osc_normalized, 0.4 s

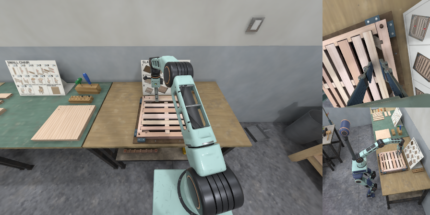R 635 170 78, -15 -2 -99, 99 0 -15, 25. Base. Head 0 49. Camera -1 135 688, 66 0 -75, 0 -100 0

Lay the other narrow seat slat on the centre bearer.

[-0.001, 0.025, -0.043, -0.010, 0.046, -0.003, 0.76, 0.000, 0.000, 0.000, 0.000, 0.000]
